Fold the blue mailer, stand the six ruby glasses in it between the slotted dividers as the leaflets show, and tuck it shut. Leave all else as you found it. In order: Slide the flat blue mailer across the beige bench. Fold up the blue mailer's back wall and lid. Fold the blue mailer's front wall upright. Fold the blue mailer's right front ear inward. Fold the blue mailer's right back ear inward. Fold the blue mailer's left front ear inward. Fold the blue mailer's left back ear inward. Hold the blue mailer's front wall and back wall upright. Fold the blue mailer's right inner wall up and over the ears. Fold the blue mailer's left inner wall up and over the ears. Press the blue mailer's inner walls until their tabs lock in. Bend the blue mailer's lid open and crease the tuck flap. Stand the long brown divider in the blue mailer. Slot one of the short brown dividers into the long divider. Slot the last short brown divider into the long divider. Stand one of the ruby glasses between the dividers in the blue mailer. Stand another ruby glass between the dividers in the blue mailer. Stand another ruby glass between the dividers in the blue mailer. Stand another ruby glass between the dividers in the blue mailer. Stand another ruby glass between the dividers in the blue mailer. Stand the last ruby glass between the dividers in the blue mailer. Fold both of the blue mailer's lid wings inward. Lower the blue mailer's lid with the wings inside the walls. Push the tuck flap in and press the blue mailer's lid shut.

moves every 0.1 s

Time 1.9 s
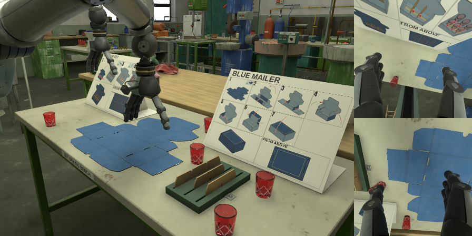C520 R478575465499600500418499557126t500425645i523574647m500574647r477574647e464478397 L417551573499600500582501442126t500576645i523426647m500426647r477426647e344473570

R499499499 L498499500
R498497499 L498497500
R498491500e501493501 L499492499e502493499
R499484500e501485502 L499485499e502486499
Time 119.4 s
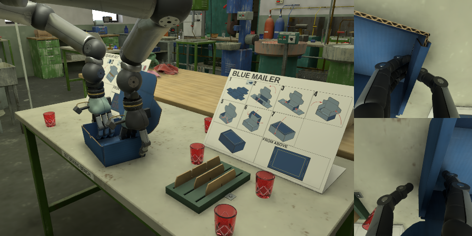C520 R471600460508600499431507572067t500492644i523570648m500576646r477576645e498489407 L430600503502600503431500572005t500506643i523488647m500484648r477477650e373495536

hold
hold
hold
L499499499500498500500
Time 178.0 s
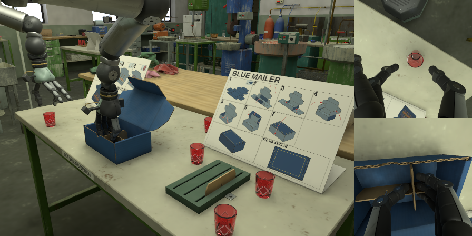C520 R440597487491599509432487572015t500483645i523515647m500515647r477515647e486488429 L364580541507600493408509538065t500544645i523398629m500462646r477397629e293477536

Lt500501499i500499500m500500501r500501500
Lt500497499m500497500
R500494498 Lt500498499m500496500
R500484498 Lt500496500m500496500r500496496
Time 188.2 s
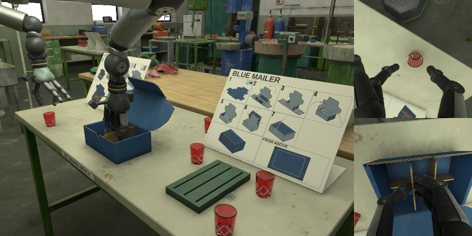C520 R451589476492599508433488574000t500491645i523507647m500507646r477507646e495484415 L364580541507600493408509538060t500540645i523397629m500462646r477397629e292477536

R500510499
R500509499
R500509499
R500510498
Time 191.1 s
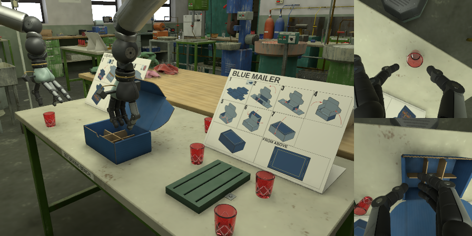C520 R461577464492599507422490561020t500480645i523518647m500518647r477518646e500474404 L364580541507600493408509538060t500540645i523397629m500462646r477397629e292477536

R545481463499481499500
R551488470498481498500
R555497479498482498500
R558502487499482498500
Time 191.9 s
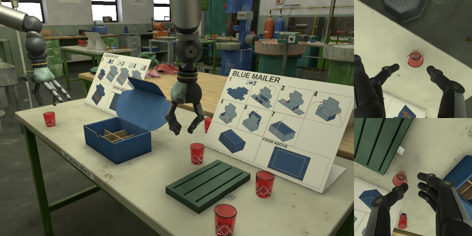C520 R510578455495600501401495511020t500480645i523518647m500518647r477518646e503468388 L364580541507600493408509538060t500540645i523397629m500462646r477397629e292477536

R535510508500488498500
R519505504
R506501500500498499500
hold
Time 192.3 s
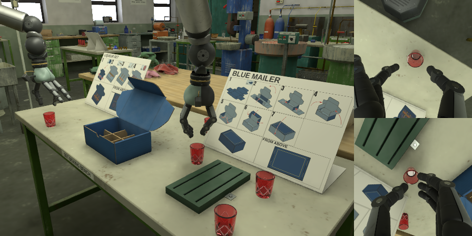C520 R517581456496600500400496503020t500480645i523518647m500518647r477518646e503470393 L364580541507600493408509538060t500540645i523397629m500462646r477397629e292477536

R499499499
hold
hold
R499500500
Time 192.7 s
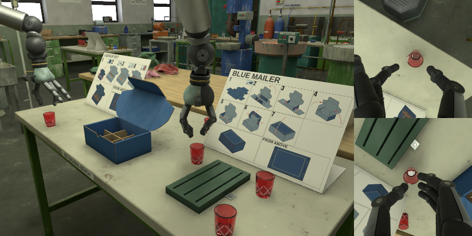C520 R517581457496600500400496503020t500480645i523518647m500518647r477518646e503470394 L364580541507600493408509538060t500540645i523397629m500462646r477397629e292477536

hold
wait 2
Rt500497501i500504501m500503501r500504502
Rt500484505i500519504m500516504r500519504
Rt500464505i500548502m500535504r500548502
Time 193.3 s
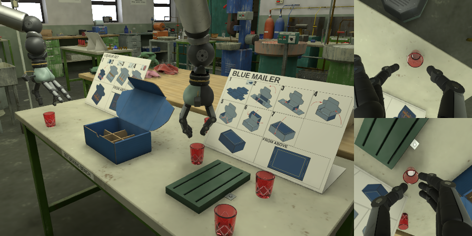C520 R517581457496600500400496503028t500477646i523523648m500522648r477523649e503470394 L364580541507600493408509538060t500540645i523397629m500462646r477397629e292477536

Rt500454501i500567490m500548500r500566490
Rt500459497i500559484m500540496r500558484
Rt500473495m500525495
Rt500484496r500517490
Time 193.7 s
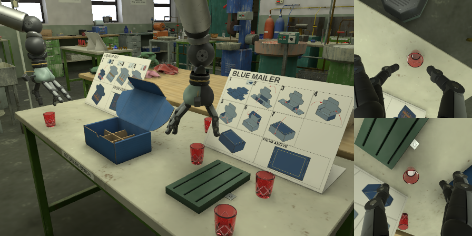C520 R517581457496600500400496503119t500433648i523592638m500570648r477590638e503470394 L364580541507600493408509538060t500540645i523397629m500462646r477397629e292477536

Rt500490497i500508494r500511492
Rt500495498r500509493
R500503499t500502499i500507494m500497500
R500510499t500507500m500493500
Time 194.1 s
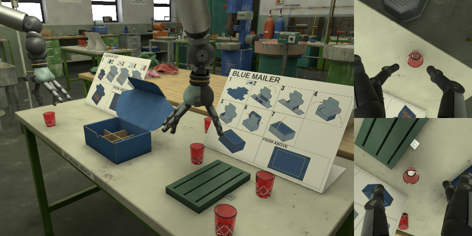C520 R517581457496600500400496503126t500425646i523599632m500573647r477601630e503470394 L364580541507600493408509538060t500540645i523397629m500462646r477397629e292477536

R499517499t500509499m500490500
R499523499t500510499m500490499
R500523499t500509499m500490499
R500520498t500508500m500490500
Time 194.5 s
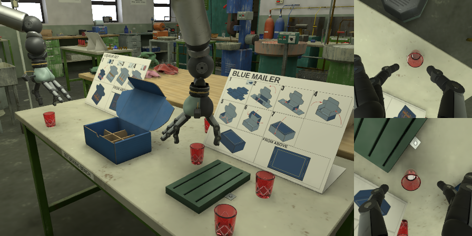C520 R517590457496600500400496503106t500437645i523603629m500560647r477602629e502476396 L364580541507600493408509538060t500540645i523397629m500462646r477397629e292477536

R500512499t500507500m500489500e499506507
R499505499t500506500m500489500
Rt500507499m500488500
Rt500507499m500488500
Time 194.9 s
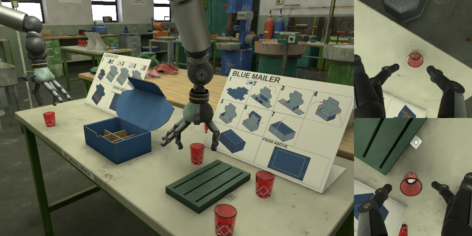C520 R516594457496600500400496503085t500444645i523603629m500547646r477602629e502477398 L364580541507600493408509538060t500540645i523397629m500462646r477397629e292478536

Rt500508499m500495500
Rt500508500m500495500
Rt500509500
Rt500510500
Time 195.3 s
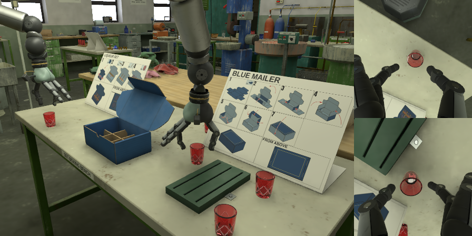C520 R517594457496600500400496503070t500452645i523603629m500540647r477602629e502477398 L364580541507600493408509538060t500540645i523397629m500462646r477397629e292477536

Rt500500501i500499500m500495500
Rt500504500i500497502m500488499r500497503
Rt500502500i500500499m500499500r500500499
Rt500502500i500501499m500501500
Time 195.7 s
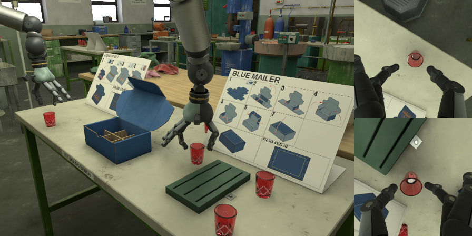C520 R516594457496600500400496503058t500457645i523600631m500532646r477602630e502477397 L364580541507600493408509538060t500540645i523397629m500462646r477397629e292477536

Rt500503500i500502499m500506501
R500499498m500504500r500504496
Rr500504496
Rr500504496
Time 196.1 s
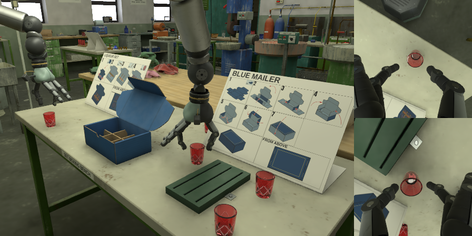C520 R517594457496600500400496503061t500459645i523603629m500538647r477599633e502477397 L364580541507600493408509538060t500540645i523397629m500462646r477397629e292477536

hold
R500499499
Rt500502500m500498500
Rt500505500m500495500r500504496
hold
Rt500505500m500495500
Rt500505500m500495500
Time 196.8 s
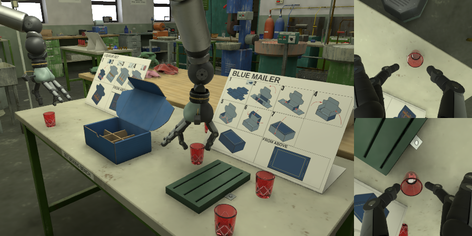C520 R517594457496600500400496503052t500464645i523602629m500533647r477598633e502477397 L364580541507600493408509538060t500540645i523397629m500462646r477397629e292477536

Rt500505500m500495500
Rt500505500m500495500
Rt500506500m500495500
Rt500506500m500495500
Rt500503500m500495500
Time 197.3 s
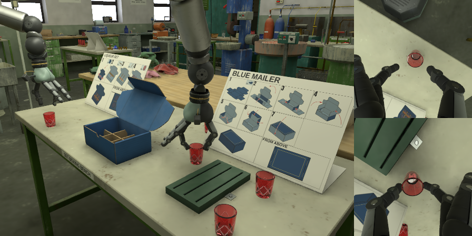C520 R517594457496600500400496503041t500470646i523602629m500528647r477598633e502477397 L364580541507600493408509538060t500540645i523397629m500462646r477397629e292477536

Rt500503499m500494499r500504497
Rt500507498i500497502m500489497r500501499
R499497499t500510497i500493506m500484495r500497502
R498488498t500510497r500493505
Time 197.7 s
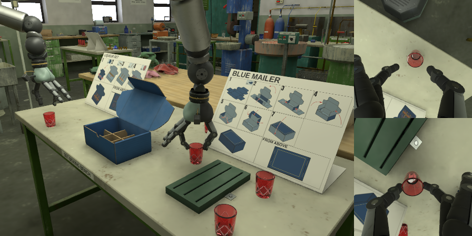C520 R516593457496600500400496503039t500470645i523599633m500527646r477597633e502477397 L364580541507600493408509538060t500540645i523397629m500462646r477397629e292478536

R494476497t500511497i500494505m500484495r500494505
R481464494i500494505r500493505
R467455491500501500500i500494505r500493504
R460453490500502500500
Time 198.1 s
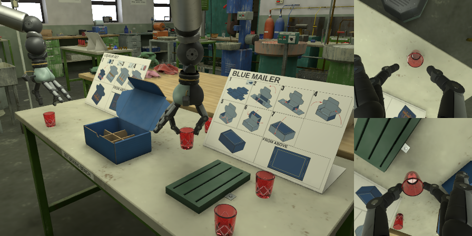C520 R507577454497600501400497504038t500471645i523591638m500527646r477589640e503469390 L364580541507600493408509538060t500540645i523397629m500462646r477397629e292478536

R457456491i500496502r500493504e499474486
R452467499500501501500i500498501r500493504
R448478509500502501500i500496502r500493504
R446491518499502500500i500494503r500494503
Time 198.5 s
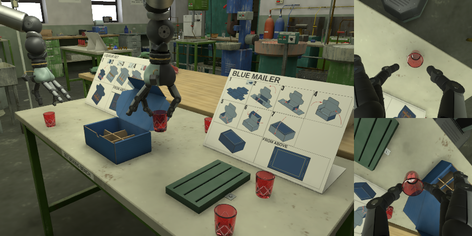C520 R486564455497600501400497507038t500471645i523587641m500527646r477581644e503461387 L364580541507600493408509538060t500540645i523397629m500462646r477397629e292477536

R447500526499502500500
R453509534499502501500i500495503r500497501e488506550
R461514541500502501500i500495502e485510552
R471515537e485512544
